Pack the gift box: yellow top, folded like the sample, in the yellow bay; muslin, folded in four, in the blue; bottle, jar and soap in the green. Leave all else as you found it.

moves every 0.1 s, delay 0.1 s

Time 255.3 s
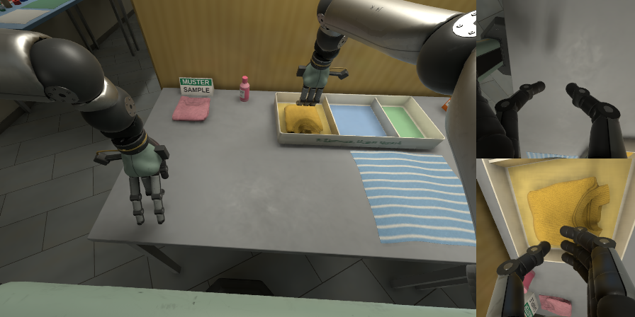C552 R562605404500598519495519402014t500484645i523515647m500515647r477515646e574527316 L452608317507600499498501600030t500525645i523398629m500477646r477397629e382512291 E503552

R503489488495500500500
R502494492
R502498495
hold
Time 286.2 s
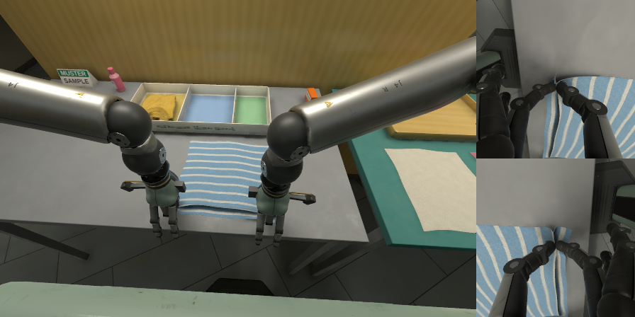C552 R521630307500600500491500400000t500491645i523578645m500507647r477577645e586525313 L455631310500600497506503600000t500509646i523423646m500494647r477422645e390524305 E503552

R501484497497501500500 L500483498
R500482498497501500500 L501481498498500500500
R501480497496500500500 L501480498497500500500
R501479497496500501500 L500479497496500500500
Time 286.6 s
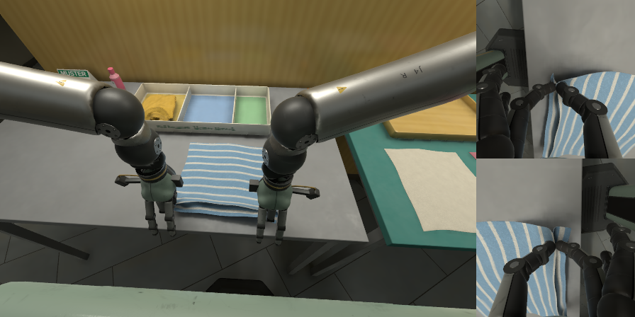C552 R521623306500600495490495401000t500491645i523578645m500507647r477577645e589521311 L455623310500600495506505600000t500509646i523423646m500494647r477422645e389521302 E503552

R500478497497500501500 L500478498496500500500
R500478497497500500500 L501478498496500500500e499486493
R501479498496500500500 L501478498497500500500
R501480498496500500500e502487493 L500479498497500500500
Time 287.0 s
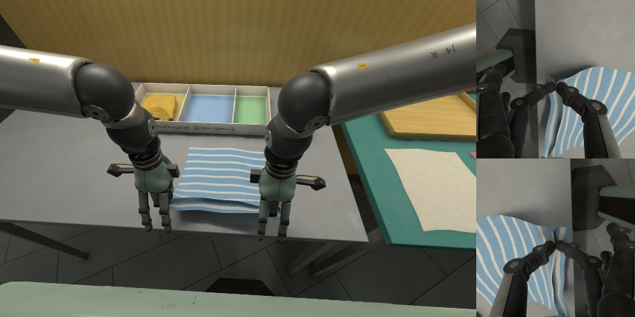C552 R521614305499600490490490401000t500491645i523578645m500507647r477577645e591516308 L455614309500599490506510599000t500509646i523423646m500494647r477422645e388515299 E503552

R500481498497500500500e501488494 L500481498497500500500
R500483497497500500500 L501483498497500500500
R501485498497500500500 L501485498497500501500e503489497
R501486498498500500500 L501486498497500501500e504487496
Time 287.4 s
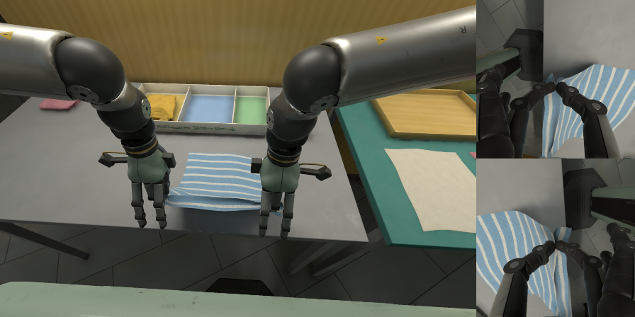C552 R521606305499599485490485402000t500491645i523578645m500507647r477577645e592512305 L455606309500599485506515599000t500509645i523423646m500494647r477422645e388511297 E503552

R501488498498500500500e499490495 L501487498498500500500e503488495
R500491498e498490495 L500491498e502491496
L500496499
R500499499
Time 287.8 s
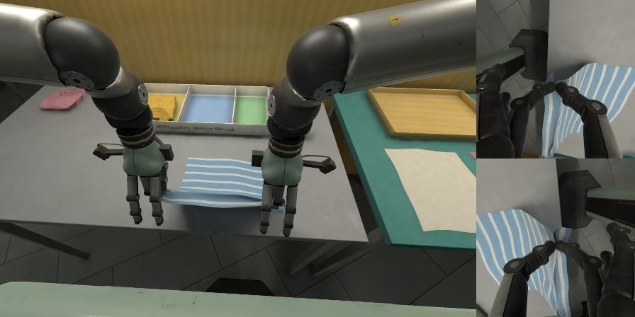C552 R521602304499599483490483402000t500491645i523578645m500507647r477577645e592509304 L455602308500599483506517598000t500509645i523423646m500494647r477422645e389507295 E503552

hold
hold
hold
hold
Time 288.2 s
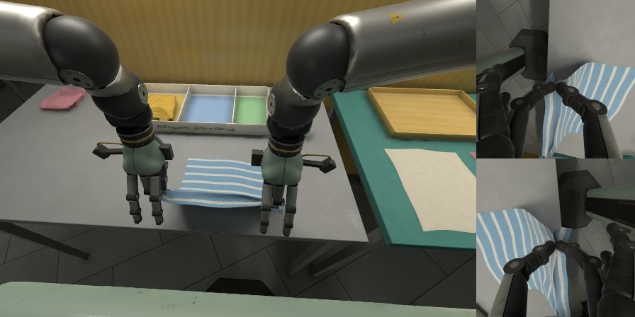C552 R521602304499598483490483402000t500491645i523578645m500507647r477577645e592509304 L455602309500598483506517598000t500509645i523423646m500494647r477422645e389507295 E503552

hold
R502500504 L501500504
R503501509 L503500509
R504501512 L504500512
R504501512 L503501513
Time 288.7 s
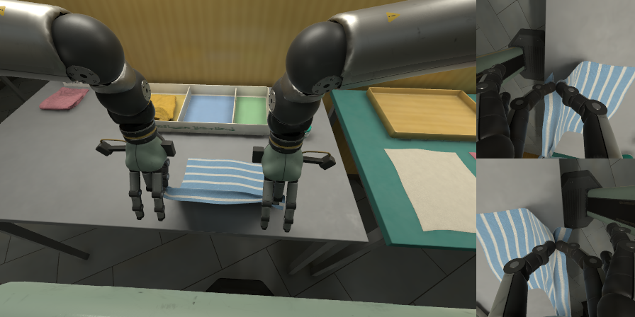C552 R522602308499598483490483402000t500491645i523578645m500507647r477577645e592509304 L456602312500598483506517598000t500509645i523423646m500494647r477422645e390508296 E503552

R504501513500501500500 L503501514500501501500
R503502514 L504502515
R504504516 L505503516
R505505517 L505504518
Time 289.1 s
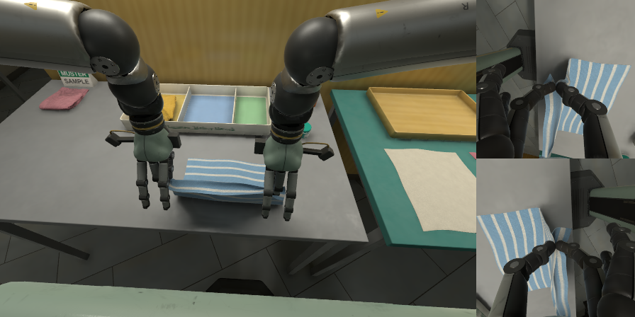C552 R524603314499598482489482402000t500491645i523578645m500507647r477577645e592510305 L457603319499598482507518598000t500509646i523423646m500494647r477422645e395508300 E503552

R505507517 L505506519500501500500
R505509518 L505508519e514502511
R505511518 L505511519501501499500e513503510
R505512517 L505512518501501499500
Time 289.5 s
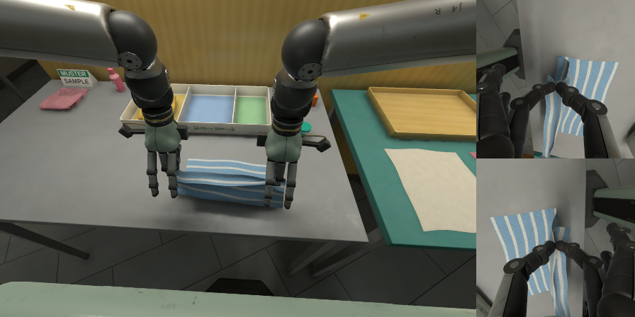C552 R526607323499598482489482402000t500491645i523578645m500507647r477577645e591512306 L459607328499598482508518598000t500509645i523423646m500494647r477422645e400509304 E503552

R504514516 L504514518500501500500
R504516516500500500500e492508507 L504515517500501500500
R504517515e492508507 L504517515500501500500
R503516513499500500500e492509507 L503517514500501500500
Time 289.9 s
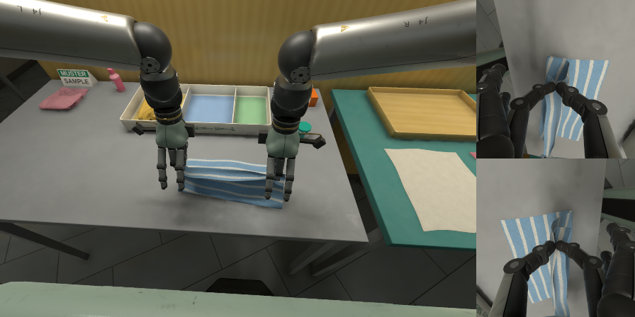C552 R528614330500598482489482402000t500491645i523578645m500507647r477577645e588516308 L461614335499598481510519598000t500509645i523423646m500494647r477422645e405512309 E503552

R503516510 L503517512
R503516509 L503516510500500500500
R502515508500500500500 L502515508499500500500
R502515507 L501514507
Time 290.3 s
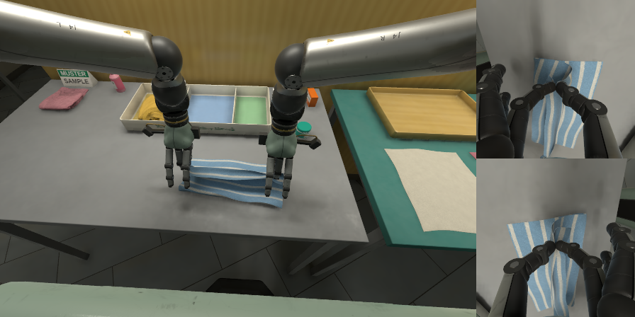C552 R529622335500598480489480403000t500491645i523578645m500507647r477577645e586520311 L462621340499598480510520597000t500509645i523423646m500494647r477422645e409517313 E503552

R501513506 L501513506
R501512505500500500500 L502512506
R501511504 L501512505500500500500
R501509503499500500500 L501510504
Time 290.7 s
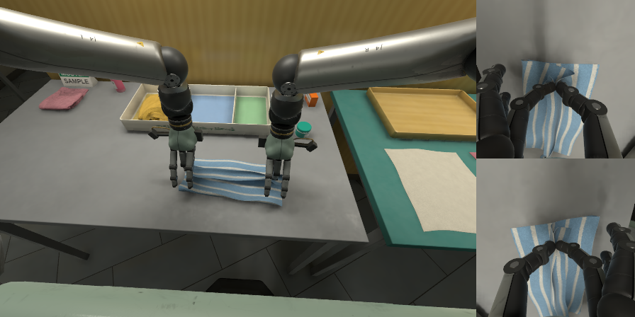C552 R529627338500598480489480403000t500491645i523578645m500507647r477577645e584524313 L463627343499598479511520597000t500509645i523423646m500494647r477422645e412521316 E503552

R501506501 L501505501
hold
hold
L500499499500500500500
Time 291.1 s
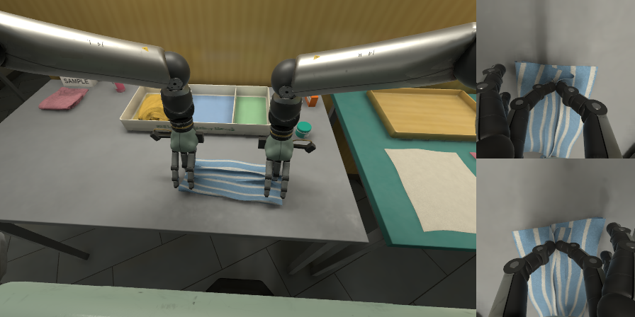C552 R529629338500598479489479403000t500491645i523578645m500507647r477577645e584525313 L463629344499598479511521597000t500509645i523423646m500494647r477422645e412522316 E503552

hold
R500498499 L500499499
R499495497 L500496496
R499492493 L499492492
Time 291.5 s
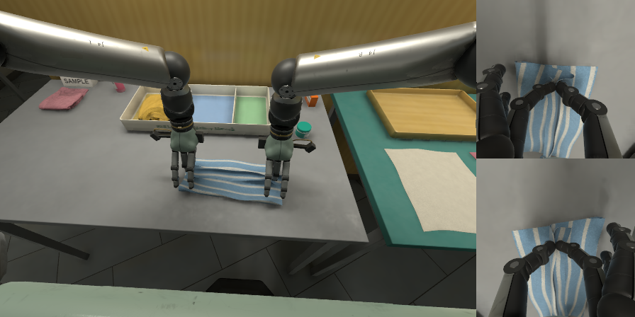C552 R529628338500598479489479403000t500491645i523578645m500507647r477577645e584525313 L463628343499598479511521597000t500509645i523423646m500494647r477422645e412521316 E503552

R499490491501500500500 L499489490
R499489492 L499489490
R499489492 L498489490
R498489491 L498489490
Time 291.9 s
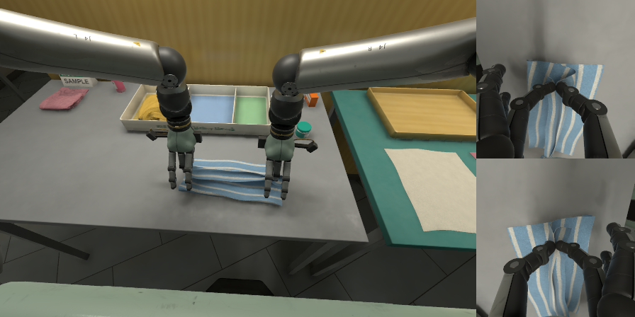C552 R528624335500598480489480403000t500491645i523578645m500507647r477577645e586522312 L462624340499598479511520597000t500509645i523423646m500494647r477422645e409519314 E503552

R498488490501501500500 L498487489
R498487490 L498486488501501500500
R498487488 L498486486e494490492
R498487486e503490495 L498487484500500500500
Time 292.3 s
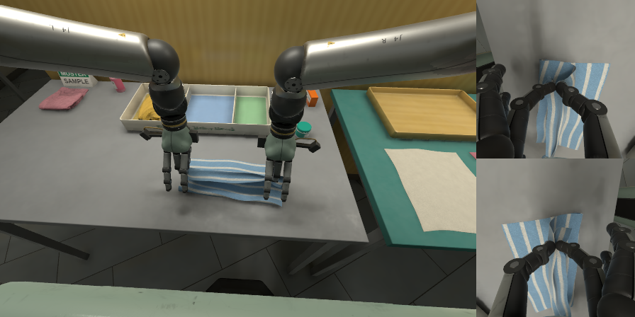C552 R527619330500598481488481402000t500491645i523578645m500507647r477577645e588519310 L461618335499598480512519597000t500509645i523423646m500494647r477422645e405515311 E503552

R498488484 L498487483
R498489483501500500500 L498488481
R498489481 L497489480501499500500
R498488481 L497488479
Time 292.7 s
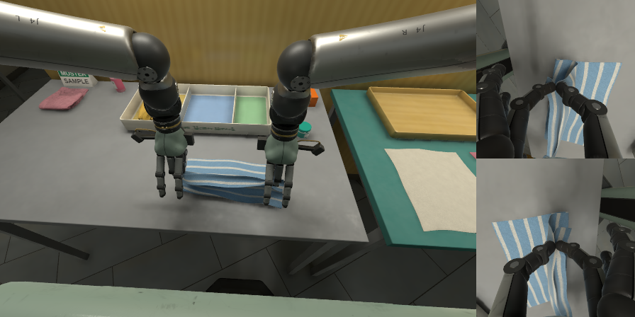C552 R526614323499598482488482402000t500491645i523578645m500507647r477577645e590515308 L460613327499598481510519598000t500509645i523423646m500494647r477422645e401512307 E503552

R498489481 L498488478
R498492484501500500500 L498489479
R500498492 L498494484500499500500
R501504502 L500500491
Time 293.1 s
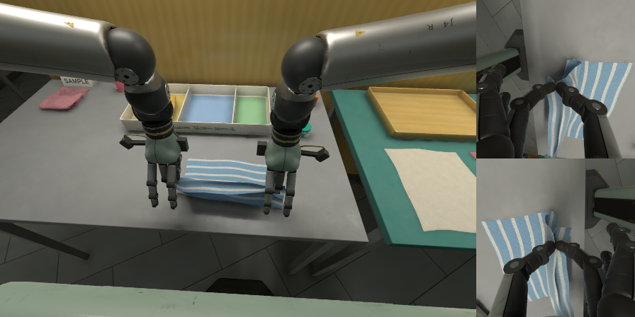C552 R525611318499599483488483402000t500491645i523578645m500507647r477577645e592514307 L459609319500598482510518598000t500509645i523423646m500494647r477422645e396511303 E503552

R502508512499500500500 L502507503
R503509517498500500500 L503511513499501500500
R504509518 L503512518
R504509517 L504511517499501500500e514503511
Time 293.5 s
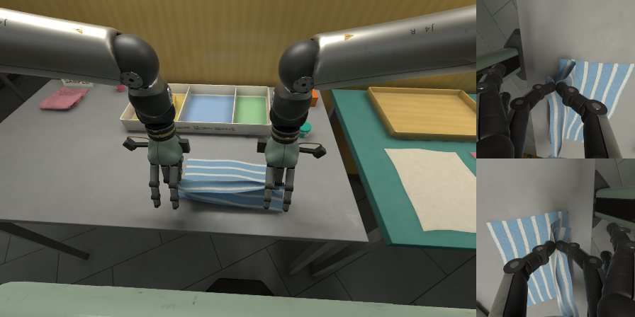C552 R527615324500598481488481403000t500491645i523578645m500507647r477577645e590517308 L460614324500598481510519598000t500509645i523423646m500494647r477422645e399513306 E503552

R503510514500500501500 L503511514
R503511511 L503512513
R502512510500500500500 L503512511
R502512509 L502513510500500500500
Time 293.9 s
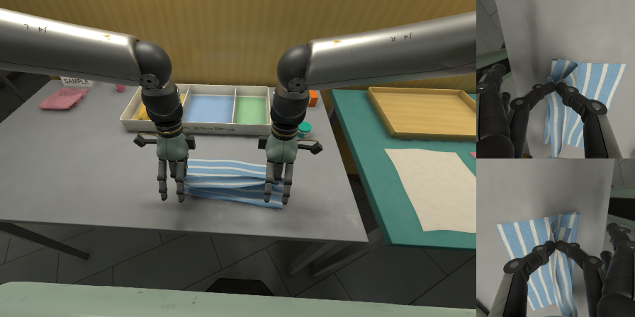C552 R528620330499598480489480403000t500491645i523578645m500507647r477577645e588520310 L461619330500598480511520597000t500509645i523423646m500494647r477422645e403515310 E503552

R502511508 L502512509
R502510507500500500500 L502511508
R501509506 L502510507
R501509506 L502510506500500500500
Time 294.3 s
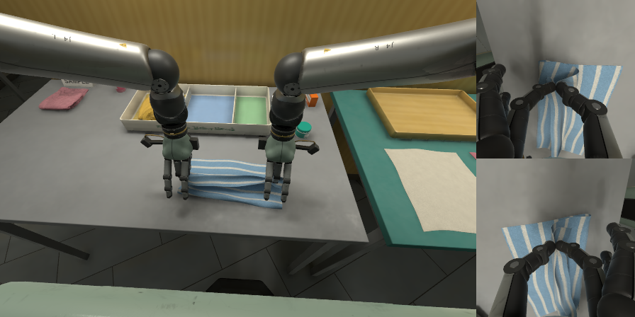C552 R528625334499598480488480403000t500491645i523578645m500507647r477577645e586523312 L462625334500598479511521597000t500509645i523423646m500494647r477422645e406519313 E503552

R501509506500500500500 L501509506
R502508506 L501508506
R501504503 L501505503
L501501500500500500500
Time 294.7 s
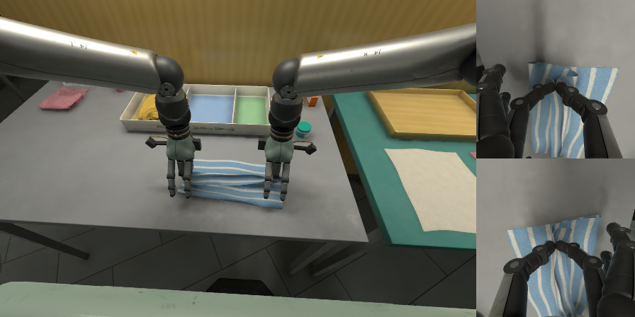C552 R529628336499598480489480403000t500491645i523578645m500507647r477577645e585525313 L462628336500598479511521597000t500509645i523423646m500494647r477422645e408521314 E503552

R501499498500500500500
hold
L500499499
R500499500
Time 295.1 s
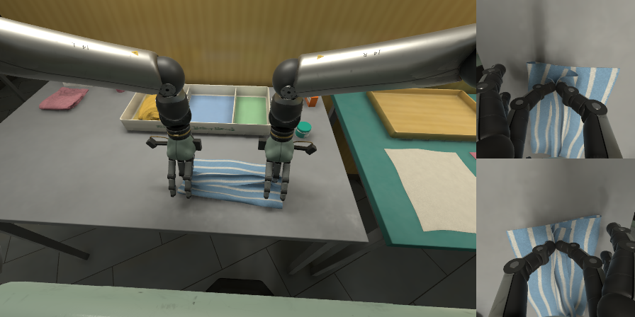C552 R529628336499598480489480403000t500491645i523578645m500507647r477577645e585525313 L462628336500598479511521597000t500509645i523423646m500494647r477422645e408521314 E503552

Rt500525486m500465476r500501500 Lt500474485i500499499
R500500499502500500500t500516491i500506497m500475484r500506497 L500500499502500500500t500483490i500493496m500527483r500494497
R500501498503500500500t500498497i500516491m500497495r500514493 L501500499504500500500t500501497i500484491m500503495r500486492
R500502498505500500500t500486500i500520488m500514500r500519489e501498499 L501501499506500501500t500514499i500483490m500486499r500482489
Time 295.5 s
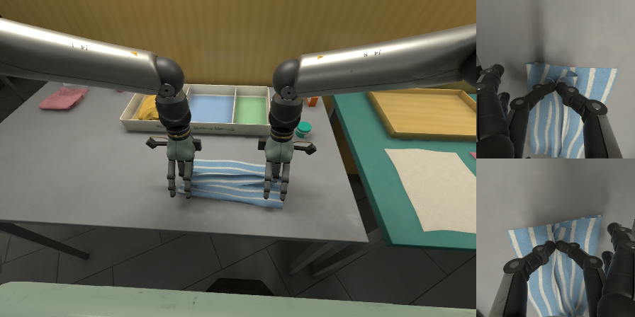C552 R529629336499598482488482402000t500491644i523584642m500508646r477583642e586525313 L462629336500598481511518598000t500510645i523416642m500494646r477417642e407521314 E503552

R501502499507499500500t500483501i500517489m500517501r500516490 L500501499507500501500t500516500i500486491m500482500r500483489
R501502500507500500500i500511492m500516502r500511492 L500502500507500500500t500515501i500489492m500483502r500487490
R501502501507500500500t500493501m500507501r500507494 L501502502507500499500t500507501i500492493m500492501
R500502504507500500500 L501502505507500500500
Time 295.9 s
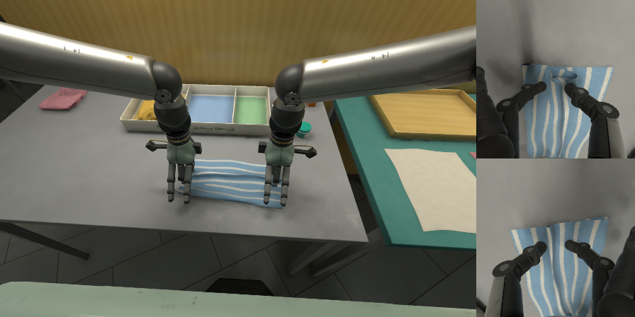C552 R529630337500600492489492401029t500476645i523602630m500523647r477600631e588524312 L462630337500600492511508599030t500525645i523400631m500477647r477400632e405521313 E503552

R500502507507500500500 L501501507507500500500
R501501509507500500500 L501501509507500500500r500498498
R502501510507500500500 L501501511507500500500i500499500
R502500512507500500500 L502500513507500500500i500500501
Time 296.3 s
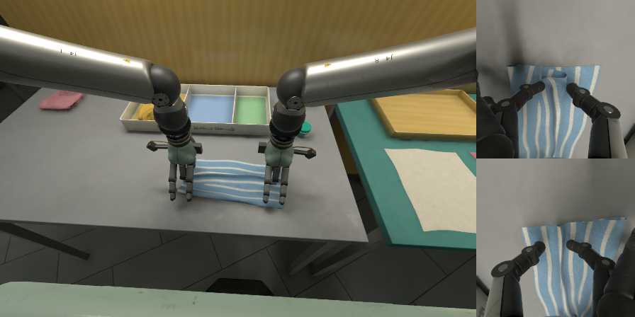C552 R529631341500600502489502401030t500475645i523602630m500523647r477602629e589524312 L463631342500600502511498599031t500525645i523397629m500477647r477402633e405521313 E503552

R502500513507500500500 L502499515507500500500i500500501r500498498e504498501
R502499514506500500500 L502499515506501500500
R502499514505500500500 L502499515505500500500
R502499514504500500500 L502499515504500500500i500499499
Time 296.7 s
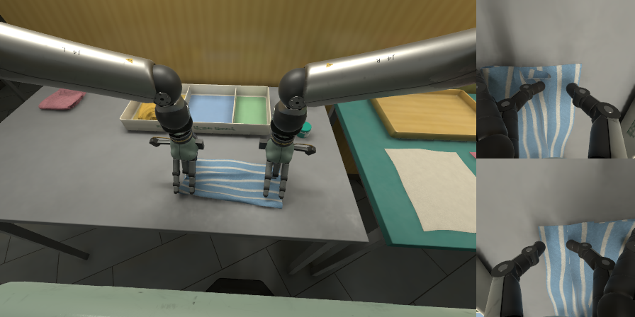C552 R530630348500599511489511401030t500475645i523602630m500523647r477602629e589524311 L463631349500599511511489599031t500525645i523399631m500477647r477404635e406520313 E503552

R501500513503500499500 L502499515503500500500
R501500514 L502499516
R502499514 L502499516
R502498513e495500502 L502498514
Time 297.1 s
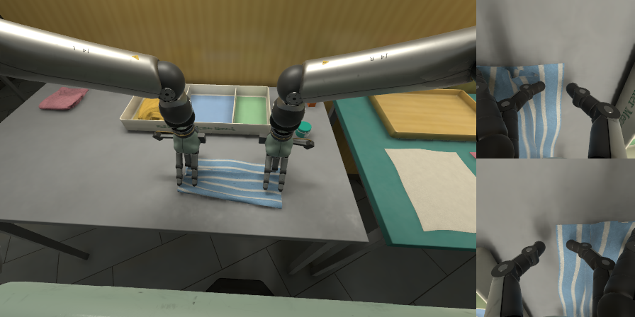C552 R531631354501599513489513402030t500475645i523602630m500523647r477602629e587525312 L464631356500599513511487599031t500525645i523399631m500477647r477404635e409521315 E503552

R502497512e495497501 L502497513
R501494511 L502494512r500496497
R501491510 L501491510
R501486508498500501500 L501486508499500500500
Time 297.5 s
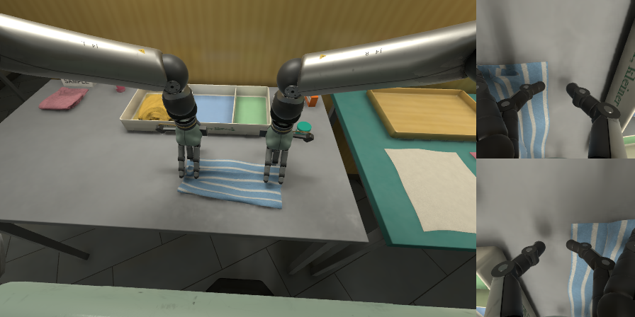C552 R531629360501599513489513402030t500475645i523602630m500523647r477602629e585523312 L465629362500599513511487599031t500525645i523399631m500477647r477402633e411521316 E503552

R501483506496500501500 L501483507497500500500r500496496
R501480505496500500500 L501480505496500500500r500496496
R500480503496500500500 L501479503496500500500
R500482501496500500500 L500482502496500500500r500497498
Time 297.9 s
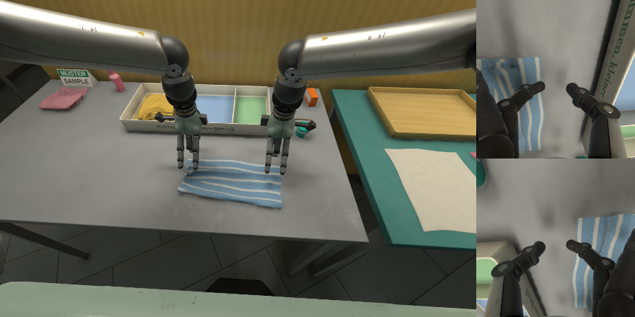C552 R531621362500600507489507401030t500475645i523602630m500523647r477602629e583520312 L465621365500600508511492599031t500525645i523399631m500477647r477401632e413517315 E503552

R500485500 L500485501497500500500
R500491500499500500500 L501491500r500496497
Le505496500
Lr500499499
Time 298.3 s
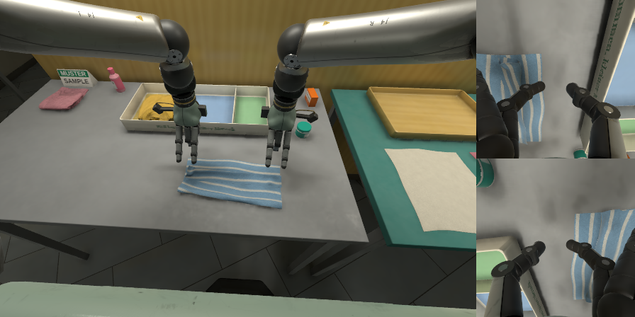C552 R531617363500600505489505401030t500475645i523602630m500523647r477602629e583518311 L465617365500600505511495599031t500525645i523399631m500477647r477398629e414515315 E503552

hold
R500500498 L499499498
R499500492499500500500 L499500492498500500500r500498498
R499501486497500500500 L500501486497500500500
